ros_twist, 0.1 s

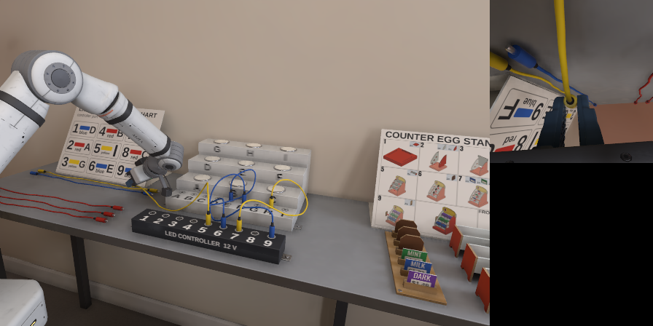R 250 565 55, -68 48 -56, -55 -83 -4, 12. Base. Camera 584 -418 427, 4 96 -29, 100 -3 3

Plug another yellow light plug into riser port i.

twist: {linear: {x: 0.159, y: -0.053, z: 0.184}, angular: {x: 0.21, y: -0.64, z: 0.55}}
gripper: {position: 0.000}
cmd_vel: {linear: {x: 0.000, y: 0.000}, angular: {z: 0.00}}
